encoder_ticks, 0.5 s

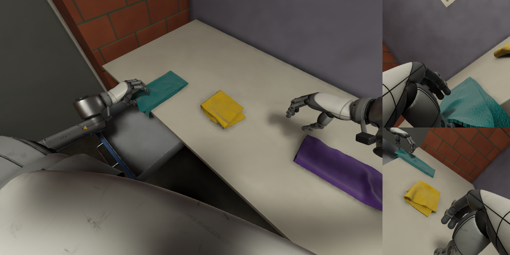R joints 59 81 -76 135 57 -30 27, 533 -193 987, 9 12 -99, 57 81 15, 45, tips 14 20 134, 25 81 135, 6 81 135, -12 82 131. L joints -18 58 -13 102 -2 12 51, 523 449 858, 59 -26 -77, -71 30 -64, 53, tips 13 -16 134, 25 -85 135, 6 -86 135, -11 -86 131. Torso joints 746. Base. Head 22 58. Camera 117 26 1430, 49 20 -85, 37 -93 0
2718,2974,1187,3586,2691,1707,2360,45,14,20,134,25,81,135,6,81,135,-12,82,131,1848,2713,1898,3212,2025,2188,2627,53,13,-16,134,25,-85,135,6,-86,135,-11,-86,131,746,0,0,2048,2298,2707

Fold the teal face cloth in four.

2718,2974,1187,3586,2691,1707,2360,45,13,20,134,25,81,135,6,81,135,-12,82,131,1838,2707,1901,3206,2025,2201,2620,37,14,-23,134,25,-77,135,6,-76,135,-11,-77,131,746,0,0,2048,2298,2707
